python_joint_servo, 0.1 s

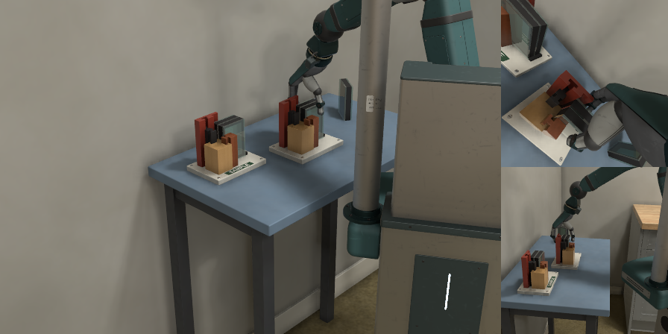R joints -50 10 113 35 -12, 355 368 95, -5 -26 -97, 48 84 -25, 54, tips 15 12 124, 24 81 126, 7 82 125. Torso joints 491. Base. Camera -1336 50 781, 86 24 -44, 26 -96 -2
arm.servo_j([-0.879, 0.167, 1.968, 0.604, -0.211])
arm.gripper.move(0.054)
arm.move_thumb(0.015, 0.012, 0.124)
arm.move_index(0.024, 0.081, 0.126)
arm.move_middle(0.007, 0.082, 0.125)
torso.move(0.491)
base.move(0.000, 0.000, 0.000)

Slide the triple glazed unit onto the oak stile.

arm.servo_j([-0.879, 0.150, 1.948, 0.640, -0.211])
arm.gripper.move(0.053)
arm.move_thumb(0.016, 0.012, 0.124)
arm.move_index(0.024, 0.082, 0.126)
arm.move_middle(0.007, 0.081, 0.125)
